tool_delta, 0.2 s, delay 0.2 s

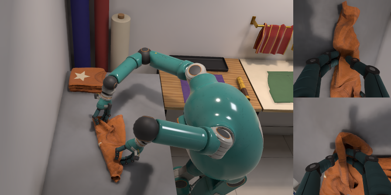R -141 1248 1240, -20 95 -24, 67 31 68, 14, tips 0 -15 145, 12 16 146, -12 14 147. L -18 1261 1011, -57 82 -3, -82 -57 -4, 16, tips 0 17 145, 12 -16 146, -12 -16 146. Base. Camera 1290, 6 65 76, 100 -9 0

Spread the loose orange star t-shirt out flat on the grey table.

R500500500500500500486t500508500i500494500m500492500 L500497503500500500487t500494500i500507500m500507500
